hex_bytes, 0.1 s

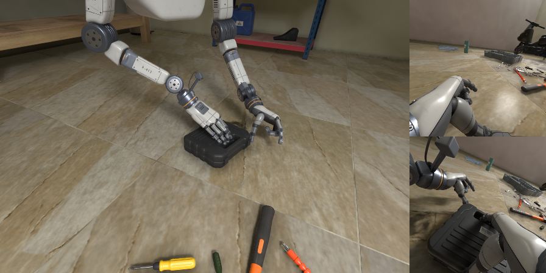R 44 440 657, 23 96 17, 79 -8 -61, 96, tips 20 -18 120, 20 115 120, 3 113 122, -13 113 119, -27 106 101. L 229 440 615, -17 65 -74, -89 23 40, 60, tips 11 6 123, 15 -94 125, 6 -44 75, -10 -40 66, -21 -39 60. Camera 490, 1 57 82, 100 -2 0

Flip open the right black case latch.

8008008008008008000008008008008008008008008008008008008008008008008157BD8128008008008688127E47FC800800800800800800800800800800800800
